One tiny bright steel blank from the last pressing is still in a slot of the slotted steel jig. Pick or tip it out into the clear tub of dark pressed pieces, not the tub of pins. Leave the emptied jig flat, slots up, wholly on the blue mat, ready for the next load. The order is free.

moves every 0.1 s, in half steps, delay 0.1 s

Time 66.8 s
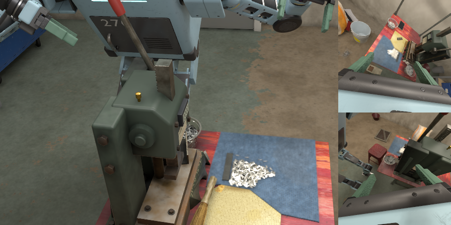C536 R433605479574567496524467409110e350620518 L575614494471560426406466509110e587645579

hold
L499502496
L497506489499502499497
L492514477499506499500
L488520464497510497496
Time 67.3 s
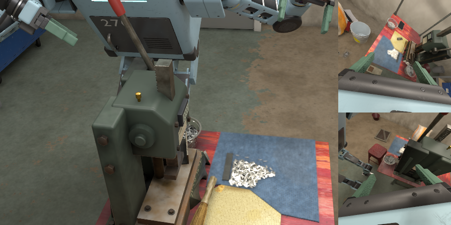C536 R433605479574567496524467409110e350620518 L574615491470560426406466511107e587645578

L484530449496514496500
L480538436496516496495
L473544426496518496500
L469548419494520494495
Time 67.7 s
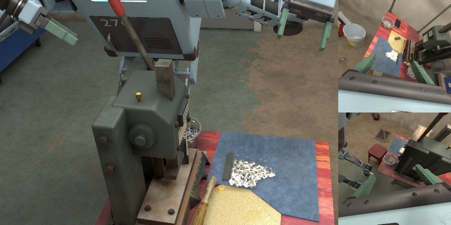C536 R433605479574567496524467409110e350620518 L570623478463559428407470523098e589646572

L466552416493522493500
L464554416493524493495
L459554417493524493500
L457554417493522493495
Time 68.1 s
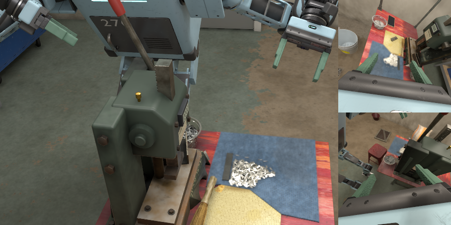C536 R433605479574567496524467409110e350620518 L563635459454558433411476540088e593645562

L456554420496522493500
L455554421494524494495
L452556421493524493500
L451556420493522493495e516464424
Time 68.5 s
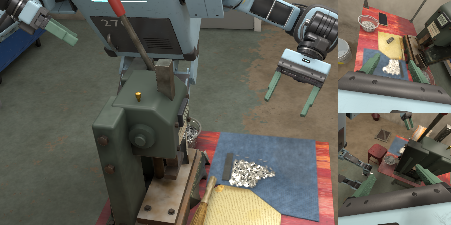C536 R433605479574567496524467409110e350620518 L553647442446558439419482555078e596641547

L454552425494522494500
L458548433494520494500e510454424
L462544437494518494495e506452425
L467540443496516496500
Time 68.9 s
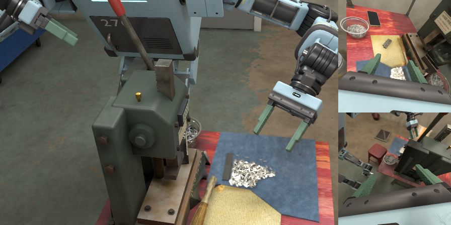C536 R433605479574567496524467409110e350620518 L544658427440559446427488568068e599631530

L471534447496514496500
L473532451496514496495e467530443
L469536444494516497500e442572439
L459544434494518494500e424580429
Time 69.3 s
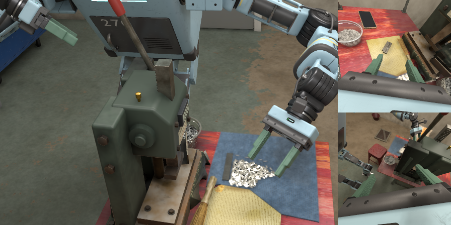C536 R433605479574567496524467409110e350620518 L538666416436559451435492576063e591637517

L453546431494520494496
L456544431494520494500
L465540440494518494500
L470532451494514494500
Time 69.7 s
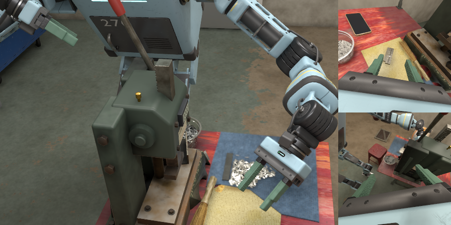C536 R433605479574567496524467409110e350620518 L530676401432561459447498585059e575646500

L480524464496510496497
L486516477500506497500
L493508487
L499504496499500499500
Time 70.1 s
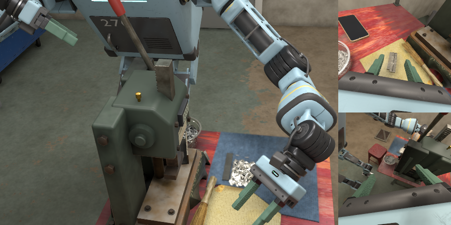C536 R433605479574567496524467409110e350620518 L526680396431562462451499587056e567646493

L501500499
L500500500500500500500
hold
L500500500
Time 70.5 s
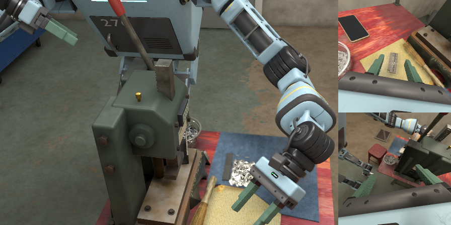C536 R433605479574567496524467409110e350620518 L526680396431562462451500587056e567646493

L499506499
L494518497
L487534495500498500500
L485546495
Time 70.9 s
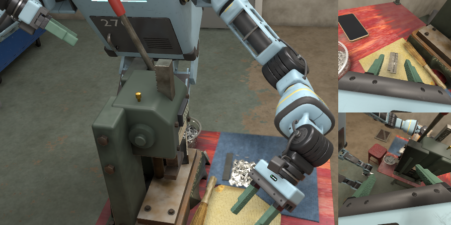C536 R433605479574567496524467409110e350620518 L525684395431562461451500587056e566647493

L489548494500498500500
L494540497
L499526499500498500486
L499514501
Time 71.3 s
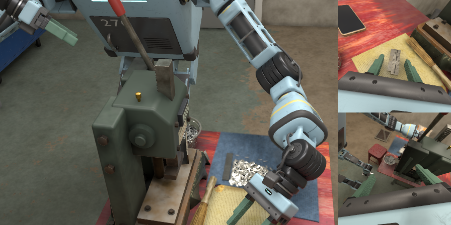C536 R433605479574567496524467409110e350620518 L524692394432562461450500586052e562650492

L500506500500500500500
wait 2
L500500500
L500500500500500500474
hold
